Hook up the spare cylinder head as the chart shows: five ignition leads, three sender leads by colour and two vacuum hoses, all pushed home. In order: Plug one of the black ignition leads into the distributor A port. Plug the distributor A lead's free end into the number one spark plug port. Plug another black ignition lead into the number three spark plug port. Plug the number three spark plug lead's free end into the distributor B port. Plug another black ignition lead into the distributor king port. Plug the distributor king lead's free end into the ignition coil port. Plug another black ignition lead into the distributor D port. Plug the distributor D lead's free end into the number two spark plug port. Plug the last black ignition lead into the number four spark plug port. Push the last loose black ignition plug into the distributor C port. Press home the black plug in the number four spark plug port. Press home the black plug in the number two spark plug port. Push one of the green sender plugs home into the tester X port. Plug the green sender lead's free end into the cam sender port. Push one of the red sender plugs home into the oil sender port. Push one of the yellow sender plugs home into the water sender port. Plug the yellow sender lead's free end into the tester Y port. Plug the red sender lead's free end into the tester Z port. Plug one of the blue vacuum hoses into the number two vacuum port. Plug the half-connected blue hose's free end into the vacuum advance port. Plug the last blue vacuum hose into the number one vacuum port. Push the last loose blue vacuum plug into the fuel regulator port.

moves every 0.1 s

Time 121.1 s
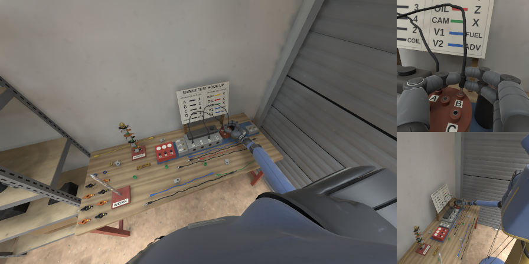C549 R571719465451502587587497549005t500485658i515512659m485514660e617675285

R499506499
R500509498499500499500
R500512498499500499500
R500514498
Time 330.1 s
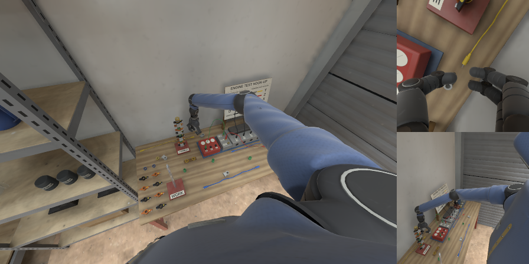C549 R494737453500600500435500576022t500477659i515522661m485522661e562601383

R485498497500539500500e483514495
R482499496500534500500
R483499497500523500500
R490498498501513500500
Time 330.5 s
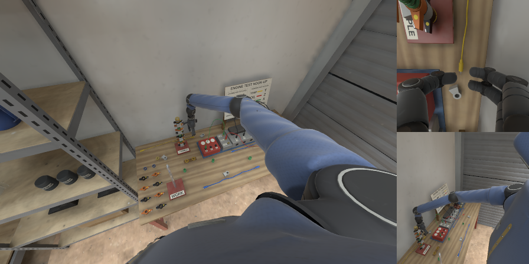C549 R488737453500600500473500596022t500477659i515522661m485522661e558605382

R495498498
R499499498500501500500
hold
hold
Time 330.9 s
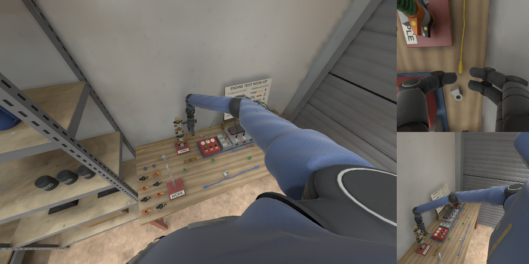C549 R487737453500600500475500597022t500477659i515522661m485522661e557606381

R499506498
R499515496
R500524494500499499500
R500527494
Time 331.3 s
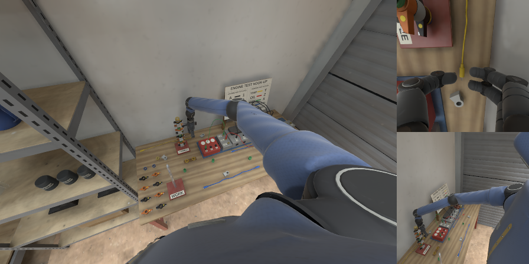C549 R488745452501600499474501597022t500477659i515522661m485522661e554609380

R500525495
R500521496
R500516498
R499512498
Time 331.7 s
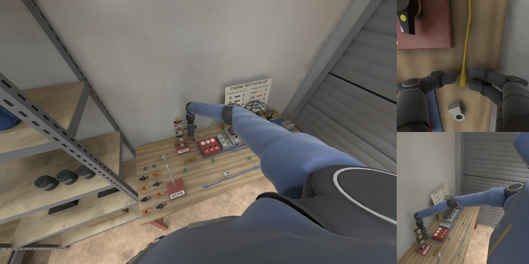C549 R487754451500600499474501597022t500477659i515522661m485522661e548615377

R500508498
R501504498501500500500
R500501498
hold
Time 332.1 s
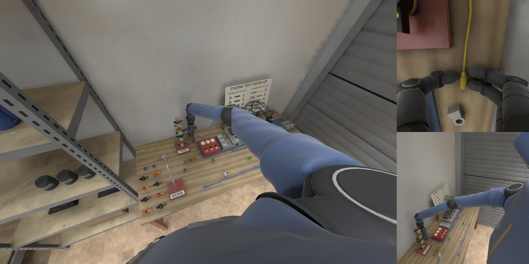C549 R488756451500600500474500597022t500477659i515522660m485522660e547616377

hold
R501500498t500505500i500495500m500495500
hold
R502499498i500495500m500495500
R501499498500499500500t500503500i500495500m500495500
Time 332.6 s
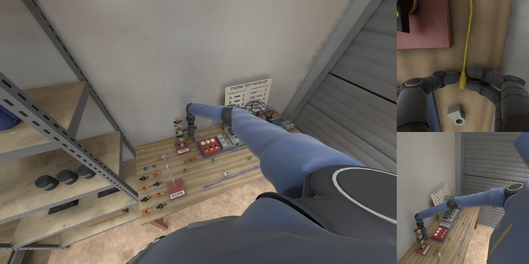C549 R488756451500600500474500597013t500481658i515517660m485517660e548616377

R501499499500500500500t500503500i500495500m500495500
Ri500495500m500495500
R500499498t500498500i500495500m500500501
R500499498500499500500t500502499i500498499m500498499
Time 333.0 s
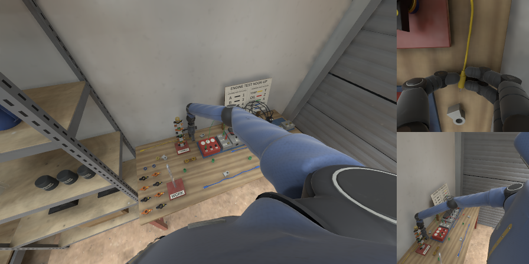C549 R488756451500600500474500597008t500483659i515513660m485514660e548616377

Rt500508495i500495496m500493496
R499498498500500500500t500515491i500491494m500489493
R498492498t500516491i500488493m500487493
R498484498
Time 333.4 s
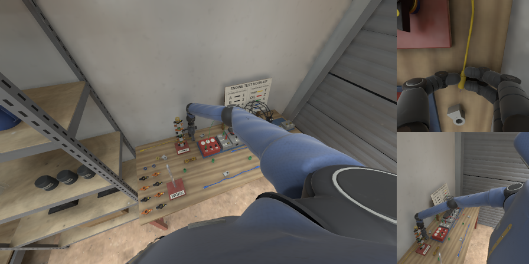C549 R488755451500600500474500597005t500485657i515512659m485513659e548616377

R499469499i500488494e512484508
R500457498500501501500m500487494e519478512
R504446500500502502500
R506442502499504503500t500513493i500489495m500488495
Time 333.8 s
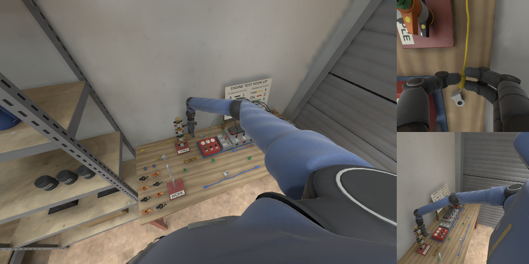C549 R488739451499600501475499597005t500485658i515511659m485513660e560607381

R508438504498505503500t500511494i500491496m500490495
R509438504498506504500t500509496i500493497m500491496
R509437504498506504500t500507497i500494498m500493497e527473506
R509437504498506504500e525471505
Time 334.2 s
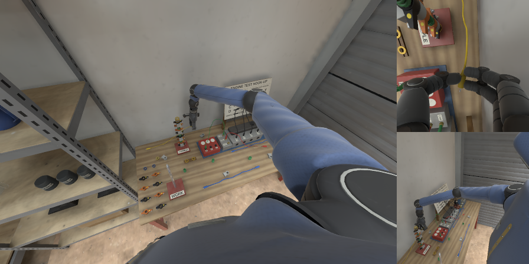C549 R492714453494600500483499599004t500485658i515511660m485512660e575596384

R508436504498506504500e522469505
R509437504498506504500e522462505
R509437504498505505500t500508495i500493496m500492496e520454507
R509439504499505505500e519452506
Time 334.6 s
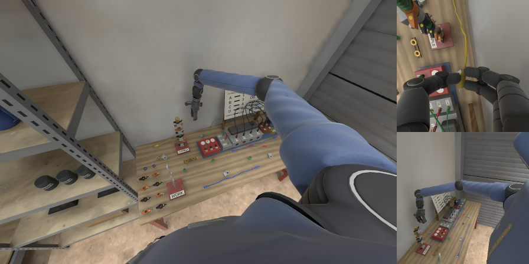C549 R495692455488599500491499600004t500485658i515511660m485512660e587580386

R508443503499506505500e518450504
R508447503499506505500t500510495i500492496m500491496e516457502
R508452503499505505500e516471499
R507457502499505505500e515482498
